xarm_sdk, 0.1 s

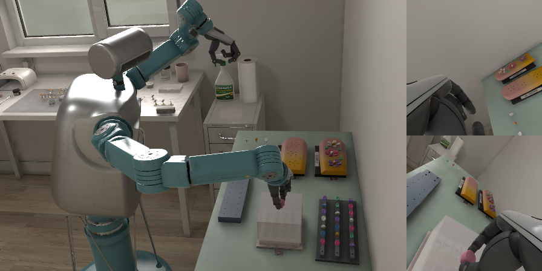R 581 -453 107, 3 4 -100, 57 82 5, 8, tips 15 30 124, 15 61 126, 7 45 62. L 515 83 336, 0 0 -100, -100 0 0, 7, tips 18 -31 106, 18 -63 108, 7 -43 74. Base. Camera 338 -1524 879, 4 89 -45, 99 -9 -9
right.set_servo_cartesian([581.3, -453.3, 107.5, 177.0, 0.0, 145.5])
right.set_gripper_position(74)
right.move_thumb(15.4, 29.8, 124.2)
right.move_index(15.5, 61.1, 125.5)
right.move_middle(6.8, 45.1, 62.2)
left.set_servo_cartesian([514.9, 83.2, 335.9, -179.9, -0.1, -90.2])
left.set_gripper_position(66)
left.move_thumb(17.5, -30.6, 106.3)
left.move_index(17.9, -62.9, 107.9)
left.move_middle(6.6, -43.2, 73.6)
base.move(0.0, 0.0, 0.0)

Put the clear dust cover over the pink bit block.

right.set_servo_cartesian([581.3, -453.2, 101.4, 177.0, -0.1, 145.5])
right.set_gripper_position(0)
right.move_thumb(16.9, 43.7, 120.2)
right.move_index(17.3, 48.8, 121.7)
right.move_middle(6.7, 45.1, 62.1)
left.set_servo_cartesian([514.8, 83.3, 336.0, -179.9, -0.1, -90.2])
left.move_thumb(17.4, -30.4, 106.5)
left.move_index(18.5, -63.0, 107.9)
left.move_middle(6.6, -43.2, 73.4)
base.move(0.1, -0.3, 0.0)
